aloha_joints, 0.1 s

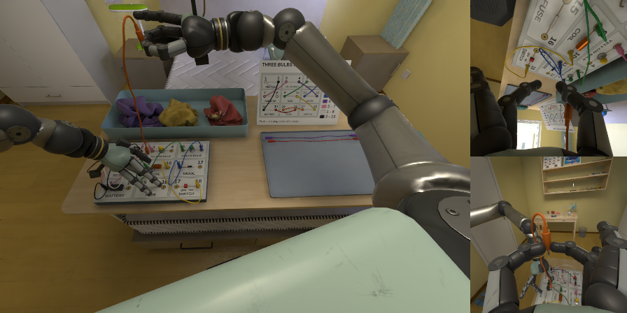R joints 65 40 -44 103 -38 27 166, 572 29 517, 7 100 0, 100 -7 0, 5, tips 0 -13 129, 23 82 143, 0 9 130, -23 82 143. L joints 102 53 -113 110 -46 13 -20, 531 145 176, 10 -50 -86, 98 18 0, 23, tips 0 21 145, 23 -101 130, 0 -19 147, -23 -103 129. Torso joints 768. Base. Head -19 54. Camera 125 -22 685, 55 -19 -81, -32 -95 0
[1.782, 0.920, -1.980, 1.916, -0.801, 0.233, -0.343, 0.18, 0.000, 0.021, 0.145, 0.023, -0.101, 0.130, 0.000, -0.019, 0.147, -0.023, -0.103, 0.129, 1.140, 0.697, -0.773, 1.790, -0.670, 0.468, 2.899, 0.04, 0.000, -0.013, 0.129, 0.023, 0.082, 0.143, 0.000, 0.009, 0.130, -0.023, 0.082, 0.143, 0.768, 0.000, 0.000, 0.000, -0.323, 0.944]

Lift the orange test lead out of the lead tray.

[1.782, 0.920, -1.980, 1.915, -0.801, 0.234, -0.343, 0.18, 0.000, 0.021, 0.145, 0.023, -0.103, 0.129, 0.000, -0.020, 0.147, -0.023, -0.102, 0.128, 1.130, 0.699, -0.774, 1.793, -0.666, 0.466, 2.891, 0.00, 0.000, -0.010, 0.127, 0.023, 0.083, 0.142, 0.000, 0.005, 0.128, -0.023, 0.082, 0.143, 0.768, 0.000, 0.000, 0.000, -0.321, 0.944]
